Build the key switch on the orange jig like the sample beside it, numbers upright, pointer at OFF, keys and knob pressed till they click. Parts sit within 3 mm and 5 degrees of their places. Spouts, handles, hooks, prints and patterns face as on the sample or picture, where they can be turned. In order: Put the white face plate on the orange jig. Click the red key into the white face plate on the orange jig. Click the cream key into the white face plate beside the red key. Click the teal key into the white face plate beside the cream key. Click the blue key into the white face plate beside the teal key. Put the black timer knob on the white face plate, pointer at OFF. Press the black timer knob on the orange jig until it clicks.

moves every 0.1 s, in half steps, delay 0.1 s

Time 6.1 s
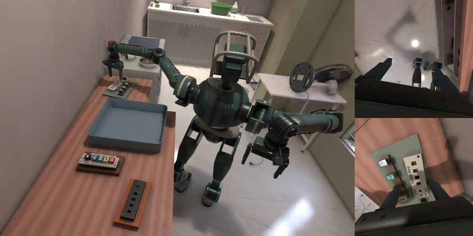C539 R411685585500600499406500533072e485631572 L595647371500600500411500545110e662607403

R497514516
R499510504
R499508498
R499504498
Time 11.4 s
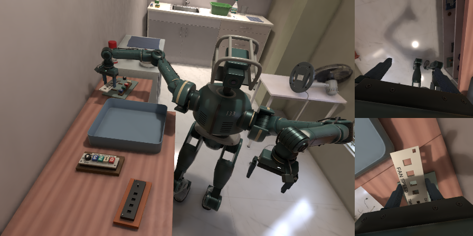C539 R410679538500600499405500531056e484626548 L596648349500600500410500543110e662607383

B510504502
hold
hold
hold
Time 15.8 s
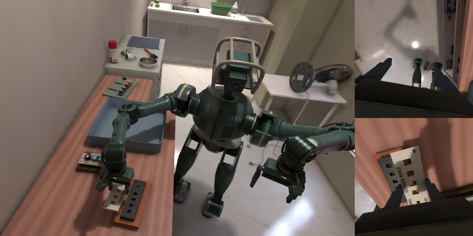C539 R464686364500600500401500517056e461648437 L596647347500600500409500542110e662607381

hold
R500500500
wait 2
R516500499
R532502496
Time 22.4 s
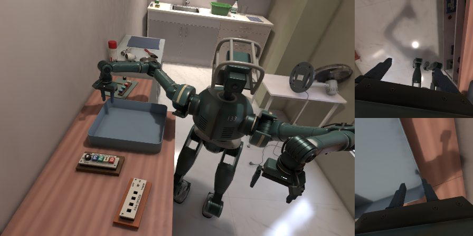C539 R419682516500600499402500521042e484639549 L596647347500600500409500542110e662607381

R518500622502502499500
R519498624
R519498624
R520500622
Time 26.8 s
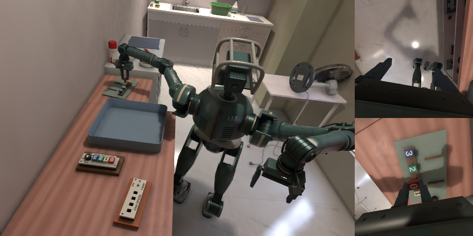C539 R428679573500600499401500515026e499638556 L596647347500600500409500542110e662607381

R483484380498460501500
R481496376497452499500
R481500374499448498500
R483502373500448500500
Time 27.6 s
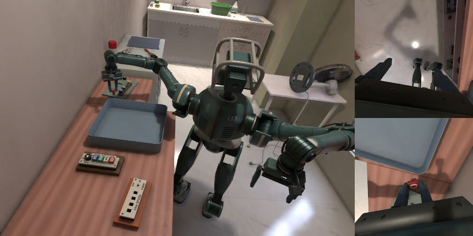C539 R420675519501600499416501446026e485635548 L596647347500600500409500542110e662607381

R492502375498448501500
R496500375498450501500
R500500376500450500500
R506502374500448500500
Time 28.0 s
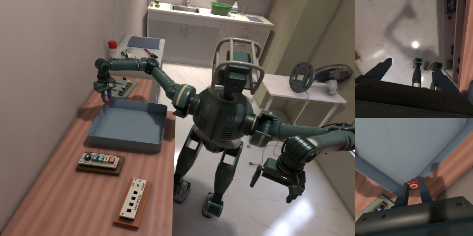C539 R419675491501600500444500417026e471637538 L596647347500600500409500542110e662607381

R510502375498448501500
R515500376498448501500
R519500376500448500500
R526502376499448498500
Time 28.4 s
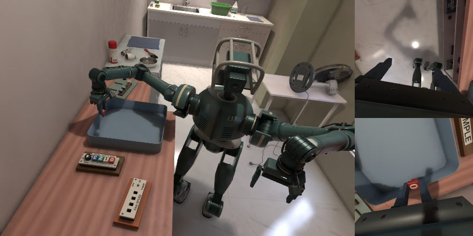C539 R422675464500600500481500402026e456644522 L596647347500600500409500542110e662607381

R531502379499450498500
R535502380498450501500e460538395 Le499500498
R540500380498448501500e470516398
R545498383498448501500e478502398
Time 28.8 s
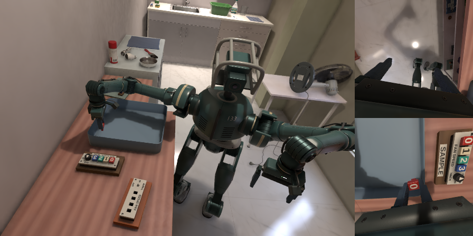C539 R429675437501600500520500402026e447652499 L596647347500600500409500542110e662607381

R549502384500448500500e487492401 Le498500501
R553502384500448500500e495478405 Le499500503
R558498387498448501500e502468409
R560500391498448501500e509462411
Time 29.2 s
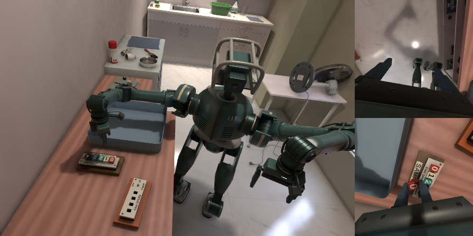C539 R440675411501600501557501418026e446648477 L596647347500600500409500542110e662607381

R562502392498448501500e516468407
R562500392499450498500
R564500391499450498500
R564502391498450501500
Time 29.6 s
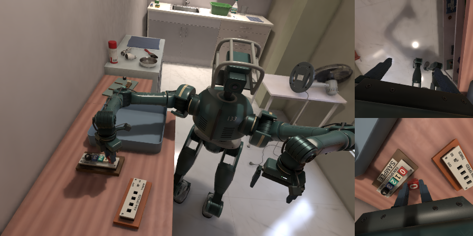C539 R453675387501600501584500446026e451643455 L596647347500600500409500542110e662607381

R564502391498454501500
R564504391498462501500
R563508394500470500500
R554514405500480500500
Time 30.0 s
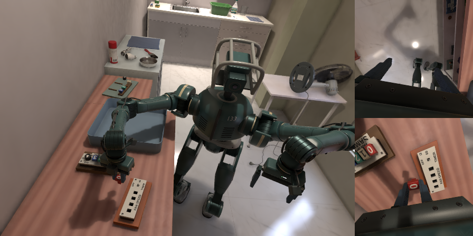C539 R467675363500600501597500476026e466642432 L596647347500600500409500542110e662607381

R546522420498488501500
R529530447
R516532470
R506526487
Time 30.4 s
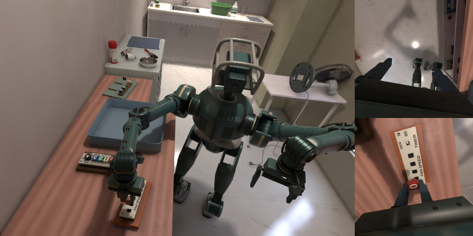C539 R476680348500600500599500484026e478643421 L596647347500600500409500542110e662607381

R501516497499500498500
R500510500
R500508500e497496503
R500506500
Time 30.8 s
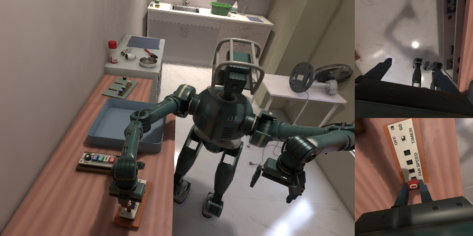C539 R477684347501600500599499484026e478644421 L596647347500600500409500542110e662607381

hold
hold
hold
hold
R500504500
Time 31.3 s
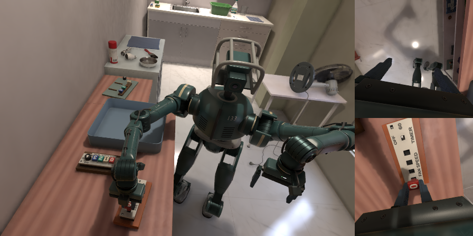C539 R477684347500600500599500484026e477643421 L596647347500600500409500542110e662607381

R500508500
R500512500498500501500
R500512500
R500510500
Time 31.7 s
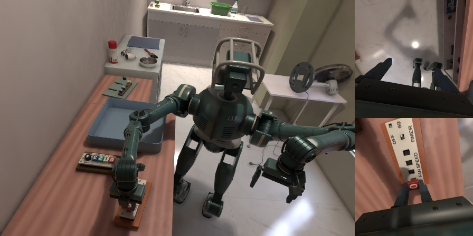C539 R477687347500600499599500484026e476645421 L596647347500600500409500542110e662607381

R500510500
R500510500
R500510500
hold
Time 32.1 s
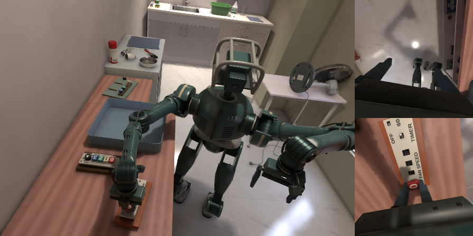C539 R477689347500600499599500484026e476646422 L596647347500600500409500542110e662607381

hold
hold
R500506500
R500512500
R500516500
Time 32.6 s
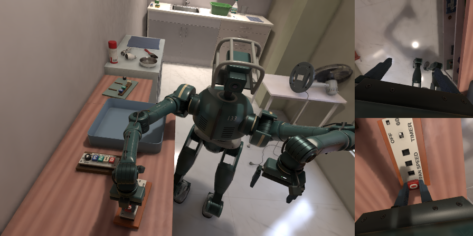C539 R477690347500600499599500484026e476647422 L596647347500600500409500542110e662607381

R500518500
R500522500
R501526502
R501526502
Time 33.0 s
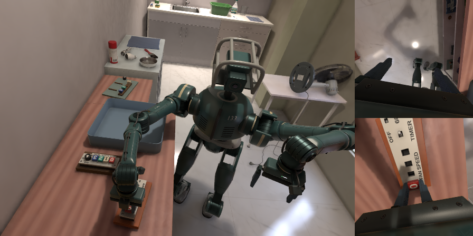C539 R477691347500600499599500484026e476647422 L597647347500600500409500542110e662607381

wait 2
R501518502
R501508502
R501502502
R501498502
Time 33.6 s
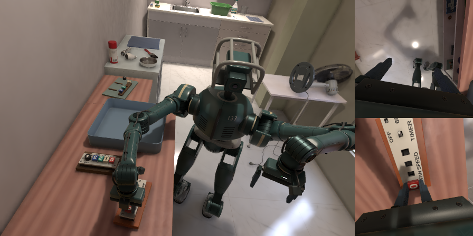C539 R477691347500600499599500484026e476647422 L596648347500600500409500542110e662607381

hold
hold
R501496502500500500510
R501496502500500500508
hold
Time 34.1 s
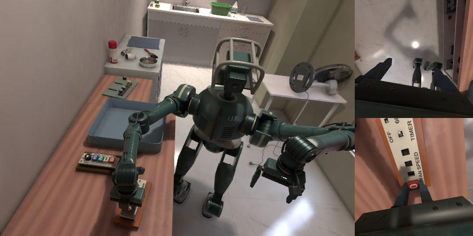C539 R477690347500600499599500484033e476647422 L596647347500600500409500542110e662607381

hold
R498492501
R497474503
R486462523500502500500
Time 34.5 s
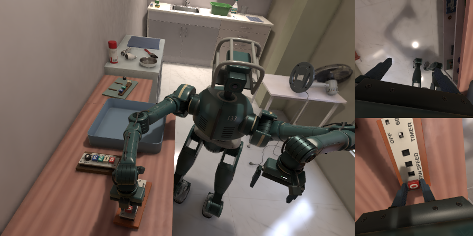C539 R476689347500600499599500484034e476646422 L596647347500600500409500542110e662607381

R468464557500506500500
R448474586500512500509
R440486601500520500500e418500598
R438494608502530499500
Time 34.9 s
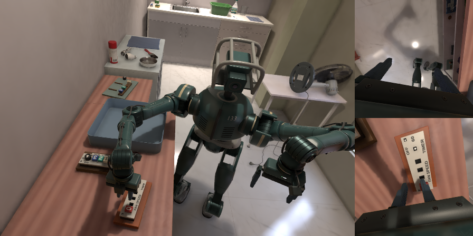C539 R467682364500600499597500475043e461645437 L596647347500600500409500542110e662607381

R435498611502540499500
R435500613502546499500
R435500613502550499500
R435500611502552499500
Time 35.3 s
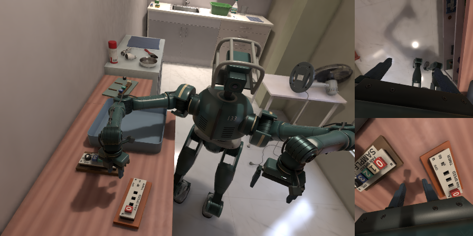C539 R452681389500600500583500444043e449647461 L596647347500600500409500542110e662607381

R435500611502552499500
R437500610500552500500e487500611
R439502612500552500500
R443500612502552499500
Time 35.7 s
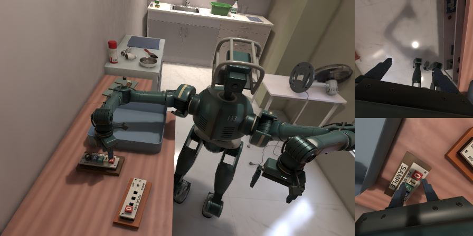C539 R439682413500600499555500416043e446648485 L596647347500600500409500542110e662607381

R447500616502552499500
R449498617500550500500
R454500620500550500500
R459500622502552499500
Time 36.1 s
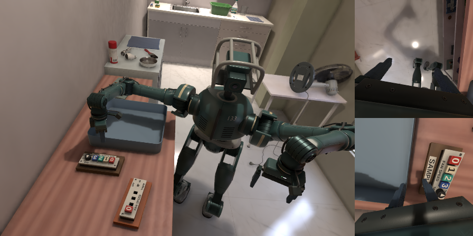C539 R428682439500600499518499402043e450650507 L596647347500600500409500542110e662607381

R466500622502552499500
R470500623502552499500
R474500624500550500500e544508578
R479500624500550500500e553504575
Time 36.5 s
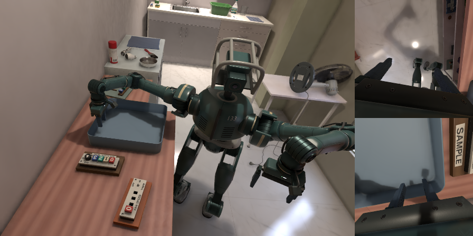C539 R422682463501600500483500401043e459651526 L596647347500600500409500542110e662607381

R483500625500552500500e559484572
R488500628502552499500e569456572
R495498628502550499500e573448565
R500498626500550500500e574448554
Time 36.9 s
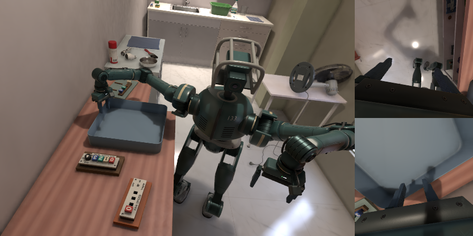C539 R418682491501600500447500415043e473643542 L596648347500600500409500542110e662607381

R503498627500552500500e571462546
R507498628502552499500e565478538
R513500626500550500500
R517500625501550502500
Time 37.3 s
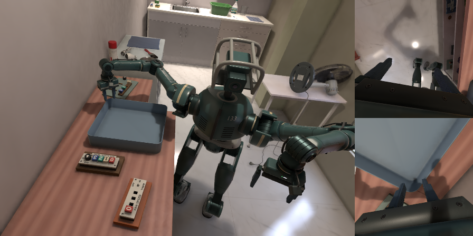C539 R420682519501600499418500443043e488638551 L596647347500600500409500542110e662607381

R519500626503552501500
R521500626502552499500
R521500626500552500500
R521500624500550500500
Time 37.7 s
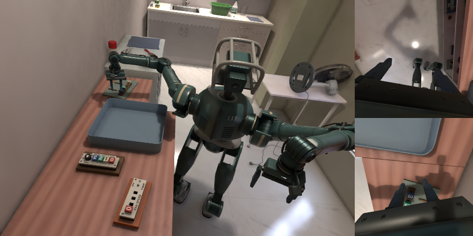C539 R424682547500600499402500479043e498637555 L596647347500600500409500542110e662607381

R521498626500546500500
R521500626500540500500
R521504624502532499500
R519514613502524499500
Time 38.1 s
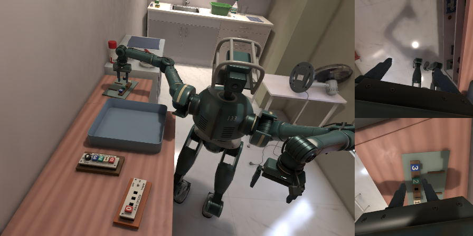C539 R429682578500600498401500515043e500638556 L596647347500600500409500542110e662607381

R516522598502514499500
R510528572502506499500
R505532541
R500530519
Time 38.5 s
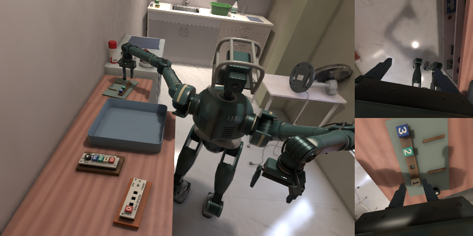C539 R432687593500600498403501522043e495641554 L596647347500600500409500542110e662607381

R498520507
R498510501
R499506498
R500504500
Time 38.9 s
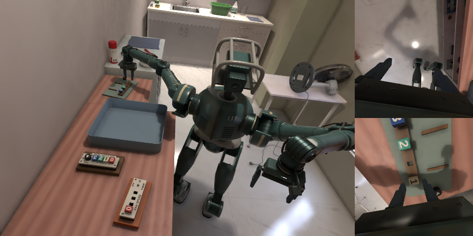C539 R432691595500600499402501522043e494643555 L596647347500600500409500542110e662607381

hold
hold
R499500498
hold
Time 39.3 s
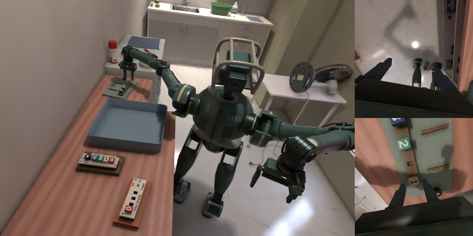C539 R432692595500600499402501522043e494643555 L596647347500600500409500542110e662607381

hold
hold
R500510500
R500518500
R500522500
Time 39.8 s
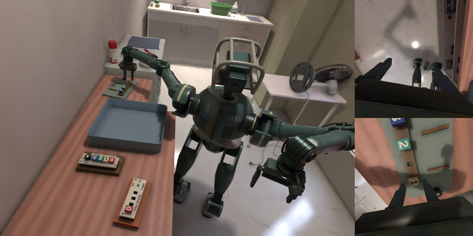C539 R432693595500600499402501522043e495644555 L596647347500600500409500542110e662607381

R500522500
R500518500
R500510500
hold
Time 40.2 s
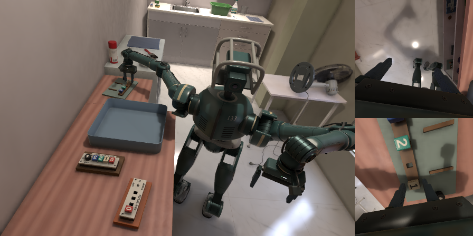C539 R432697595500600499402501522043e495646555 L596647347500600500409500542110e662607381

hold
R500500500501500502473
hold
hold
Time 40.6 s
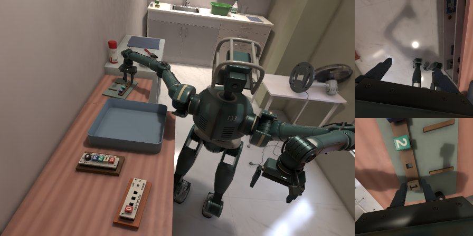C539 R432697595499600499402500522030e496646555 L596647347500600500409500542110e662607381

hold
hold
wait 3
R500484500
R499462498
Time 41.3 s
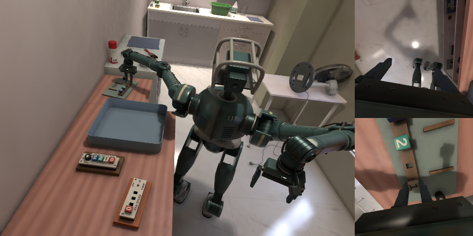C539 R432697595499600499402500522026e496645555 L596647347500600500409500542110e662607381

R498440488
R495426472
R489426440e512454498
R484438411
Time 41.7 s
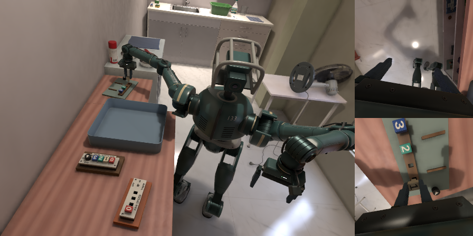C539 R431681588499600499402500522026e497637555 L596647347500600500409500542110e662607381

R482460390
R479480381
R478494377
R478500377
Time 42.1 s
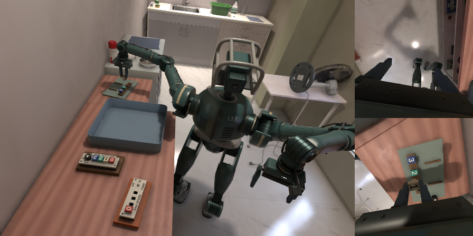C539 R427675566500600500402500522026e500634555 L596647347500600500409500542110e662607381

R478502379498498501500
R478502377
R478502377
R480502378
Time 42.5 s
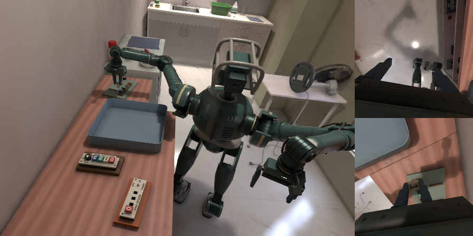C539 R422675536500600499402500521026e494633552 L596647347500600500409500542110e662607381

R482502378
R484500377498498501500
R486500378
R490502377
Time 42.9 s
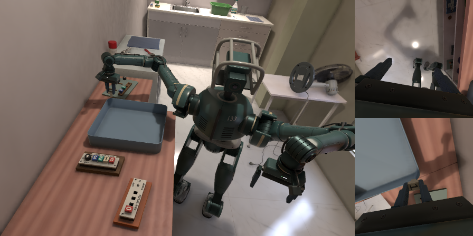C539 R419675512500600499402500520026e482632546 L596647347500600500409500542110e662607381

R497502377
R503500377500498500500
R507500378
R511502377
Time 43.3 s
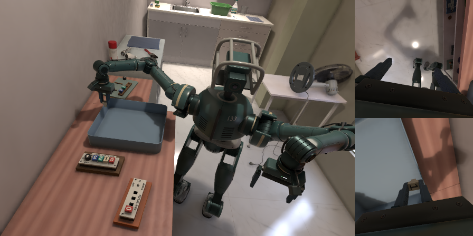C539 R418675482500600500402500519026e469634536 L596647347500600500409500542110e662607381

R516502377
R521502380
R527502382
R531500385
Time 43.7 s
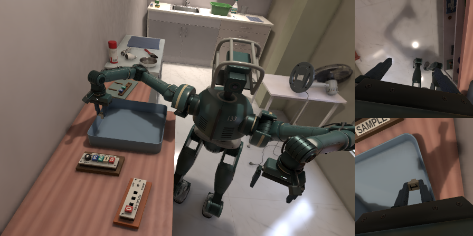C539 R423675455500600500402500519026e455644519 L596647347500600500409500542110e662607381

R527500407
R524500429497498499500e477530436 Le500498500
R521500441e484506450
R522498438e487498452 Le501504497
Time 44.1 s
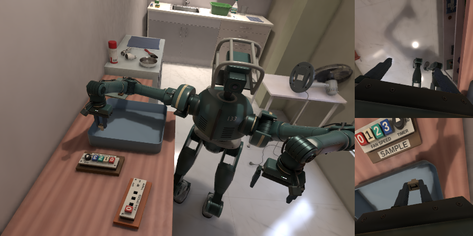C539 R428675438500600499402500518026e448653503 L596647347500600500409500542110e662607381

R535502420e485498433
R547500399e485500414
R556502392500498500500e491498404
R558500393e497488404
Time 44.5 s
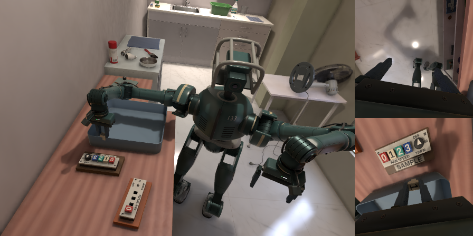C539 R436675420500600500402500518026e446652485 L596648347500600500409500542110e662608381

R563500394e505468410 Le500496500
R565500395e511452417
R565500395500498500500e519462408
R566500397e526480404
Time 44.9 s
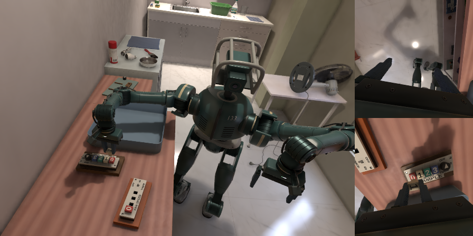C539 R450675397500600500402500518026e448645465 L596648347500600500409500542110e662607381

R566502397e534486403
R565502395
R565502395
R565508400
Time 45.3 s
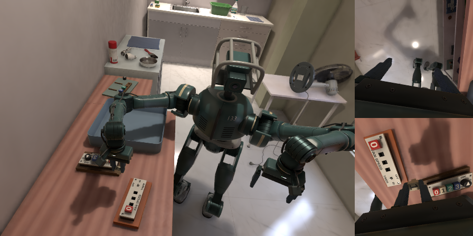C539 R465675374500600501401500517026e458642442 L596647347500600500409500542110e662607381

R556516413
R548524426
R530530450
R516532472
